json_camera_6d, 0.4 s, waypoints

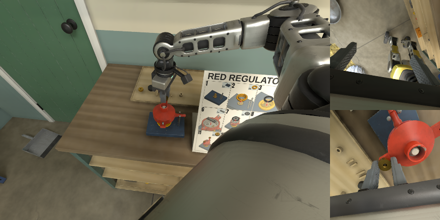R 0 -50 588, 0 63 78, -40 71 -57, 24. L -375 111 33, 0 63 77, 76 -50 41, 110. Base. Head -41 51. Camera 1343, 0 -63 -77
{"right": {"position": [0.000, -0.050, 0.588], "rotation": [0.916, 0.312, -0.253, -0.402, 0.713, -0.575], "gripper": 0.024}, "left": {"position": [-0.375, 0.111, 0.033], "rotation": [-0.650, -0.589, 0.480, 0.760, -0.504, 0.411], "gripper": 0.110}, "base": [0.000, 0.000, 0.000], "head": [-0.708, 0.886]}

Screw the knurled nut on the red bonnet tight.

{"right": {"position": [0.000, -0.051, 0.588], "rotation": [0.269, 0.746, -0.610, -0.963, 0.210, -0.169], "gripper": 0.000}, "left": {"position": [-0.376, 0.111, 0.032], "rotation": [-0.650, -0.589, 0.480, 0.760, -0.504, 0.411], "gripper": 0.110}, "base": [0.000, 0.000, 0.000], "head": [-0.707, 0.886]}
